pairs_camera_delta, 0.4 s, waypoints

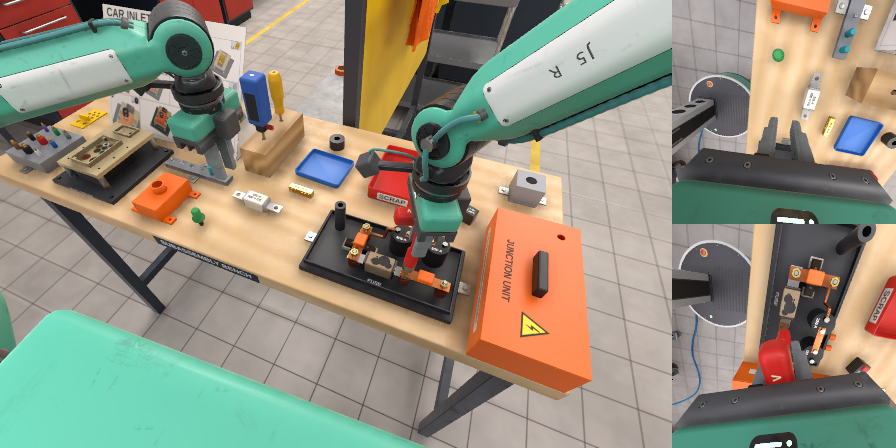R 129 28 513, 0 64 77, 2 -77 64, 21. L -195 -100 572, 0 64 77, 38 -71 59, 18. Base. Camera 546, 0 -64 -77

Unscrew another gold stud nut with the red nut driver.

R: position x=+0 y=+5 z=+6 rotation rx=+0.0 ry=-0.2 rz=-0.1 grip=-21 | L: position x=+1 y=+0 z=+0 rotation rx=-0.1 ry=+0.1 rz=+0.1 | base forward=+0 left=+0 turn_left=+0.0
